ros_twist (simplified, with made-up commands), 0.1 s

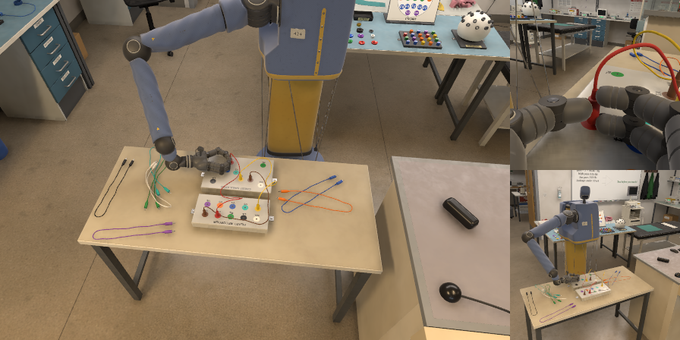R 527 -361 58, -20 97 -14, 98 21 2, 3, tips 0 -14 160, 15 10 160, -15 12 161. Base. Camera 1591 -227 1249, -64 -1 -77, -1 100 0

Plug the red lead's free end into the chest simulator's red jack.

twist: {linear: {x: 0.000, y: 0.000, z: 0.000}, angular: {x: 0.00, y: 0.00, z: 0.00}}
gripper: {position: 0.000}
thumb: {thumb_x: 0.000, thumb_y: 0.000, thumb_z: 0.000}
index: {index_x: 0.000, index_y: 0.000, index_z: 0.000}
middle: {middle_x: 0.000, middle_y: 0.000, middle_z: 0.000}
cmd_vel: {linear: {x: 0.000, y: 0.000}, angular: {z: 0.00}}
